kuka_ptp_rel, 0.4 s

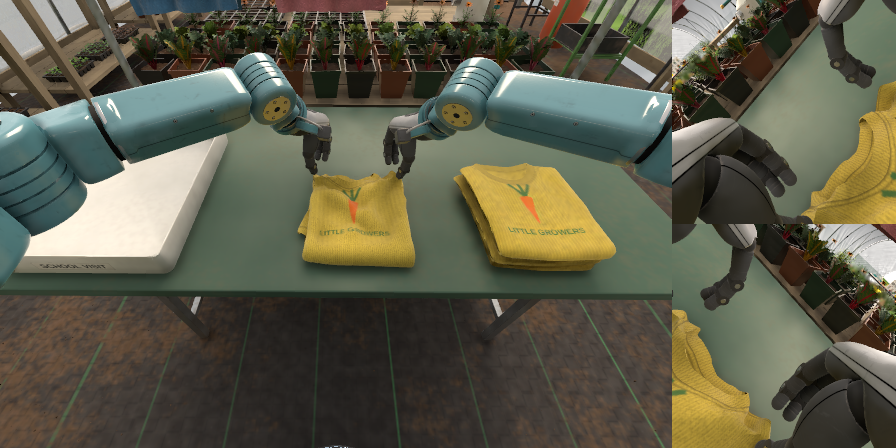R joints 103 32 -95 83 66 -54 46, 668 -123 61, 0 5 -100, 96 27 1, 30, tips 15 24 124, 21 70 125, 4 69 126. L joints 99 18 -88 73 63 -57 42, 679 37 63, 0 -5 -100, -94 34 -2, 30, tips 15 -24 124, 21 -70 126, 4 -69 125. Torso joints 188. Base. Head 0 50. Camera 198 0 435, 64 0 -77, 0 -100 0

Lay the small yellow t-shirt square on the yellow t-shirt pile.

R: PTP_REL {A1 0.18, A2 0.08, A3 0.18, A4 -0.12, A5 0.33, A6 -0.18, A7 -0.38}
R: GRIP(30.7)
L: PTP_REL {A1 0.15, A2 0.03, A3 0.11, A4 0.13, A5 0.08, A6 -0.21, A7 0.00}
L: GRIP(30.2)
